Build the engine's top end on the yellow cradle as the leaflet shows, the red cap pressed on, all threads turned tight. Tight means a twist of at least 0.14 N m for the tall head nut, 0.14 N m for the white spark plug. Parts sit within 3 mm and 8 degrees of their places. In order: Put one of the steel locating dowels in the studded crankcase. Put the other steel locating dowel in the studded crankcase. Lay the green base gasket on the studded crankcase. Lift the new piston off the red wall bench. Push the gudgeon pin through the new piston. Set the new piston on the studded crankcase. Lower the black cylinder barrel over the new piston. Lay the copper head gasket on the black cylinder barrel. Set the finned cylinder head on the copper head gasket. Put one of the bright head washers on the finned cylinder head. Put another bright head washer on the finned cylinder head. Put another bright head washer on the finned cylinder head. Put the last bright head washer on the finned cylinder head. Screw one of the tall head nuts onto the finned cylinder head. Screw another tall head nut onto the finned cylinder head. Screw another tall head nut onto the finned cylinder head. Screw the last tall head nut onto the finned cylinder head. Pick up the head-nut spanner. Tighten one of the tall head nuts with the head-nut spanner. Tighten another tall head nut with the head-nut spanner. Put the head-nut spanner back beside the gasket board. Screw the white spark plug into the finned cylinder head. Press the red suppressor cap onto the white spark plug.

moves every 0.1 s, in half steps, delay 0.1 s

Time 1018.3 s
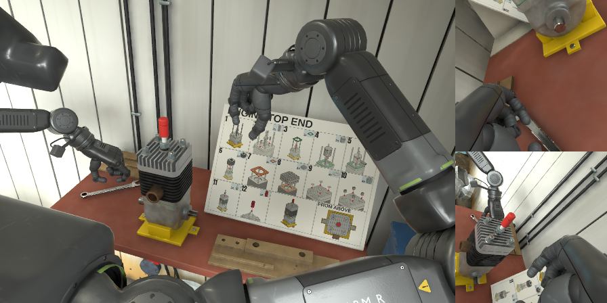C531 R513570389489598514439482577020t516522624i515571625m506543574r490540566l478539559e569570311 L425652448501600505400502497013t518473606i517433607m506457574r490460566l479461559e342584400

L500500500503540501500
L500500500502540499500e529510515
L499500498500538500500
L499498498502540499500
L499500498502540499500
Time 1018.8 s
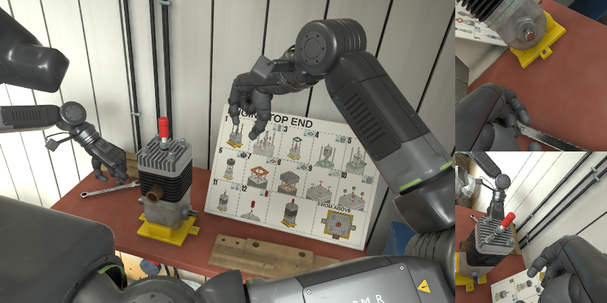C531 R513570389489598514439483577020t516522624i515571625m506543574r490540566l478539559e569570311 L425652448503600505407501536013t518473606i517433607m506457574r490460566l479461559e350588404

L499500498502538499500
L500500500502538499500
L500500500503540501500
L500500500501540502500e545500514
L499500498500540500500
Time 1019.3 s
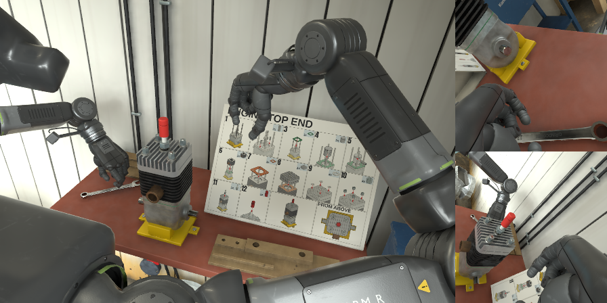C531 R513570389489598514439483577020t516522624i515571625m506543574r490540566l478539559e569570311 L425653448506600505423501564013t518473606i517433607m506457574r490460566l479461559e357590406

L499500498502538499500
L499500498502538499500
L498500501502538499500
L498500501501526502500
L499498498
